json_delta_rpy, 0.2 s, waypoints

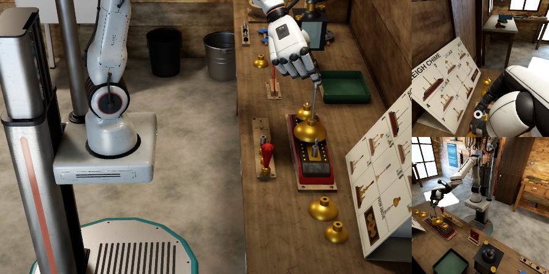R 664 -26 262, 54 -6 -84, -13 -99 -2, 2, tips 21 49 176, 23 82 178, 10 64 90, -14 61 79, -31 60 72. Base. Camera 325 -1452 1040, 1 82 -57, 100 -2 -1

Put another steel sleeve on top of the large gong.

{"arm": {"position": {"x": -0.2, "y": 0.3, "z": -3.8}, "rotation": {"roll": -0.1, "pitch": -0.1, "yaw": 0.0}, "grip": 0.00, "thumb": {"thumb_x": 2.6, "thumb_y": 13.9, "thumb_z": -4.0}, "index": {"index_x": 1.8, "index_y": -12.2, "index_z": -4.1}, "middle": {"middle_x": -1.0, "middle_y": 0.0, "middle_z": -1.0}, "ring": {"ring_x": -0.4, "ring_y": -0.4, "ring_z": 0.1}, "little": {"little_x": 0.8, "little_y": -0.5, "little_z": 0.3}}, "base": {"forward": 0.0, "left": 0.1, "turn_left": 0.0}}
